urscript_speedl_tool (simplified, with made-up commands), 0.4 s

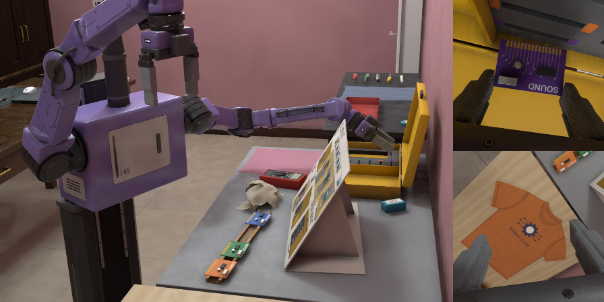R -117 267 1142, 0 100 0, 69 0 72, 94. L 521 661 1935, 80 55 -25, 26 6 96, 79. Base. Camera 756, -1 32 95, 100 4 0

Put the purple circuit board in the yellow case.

right: speedl(in_tool([0.000, 0.000, 0.000, 0.00, 0.00, 0.00]), a=5)
right: rq_move(0)
left: speedl(in_tool([0.007, -0.001, 0.009, 0.00, -0.02, 0.01]), a=5)
left: rq_move(56)
set_base([0.000, 0.000, 0.000])
